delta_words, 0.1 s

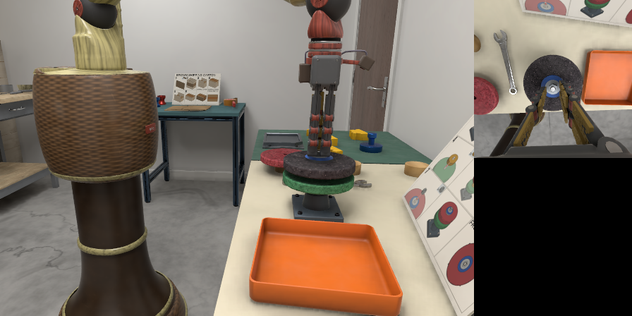R 169 171 693, -1 100 1, -11 0 -99, 30. Camera 324, 0 28 96, 100 0 0

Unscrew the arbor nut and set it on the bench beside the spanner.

R right 0 close 30
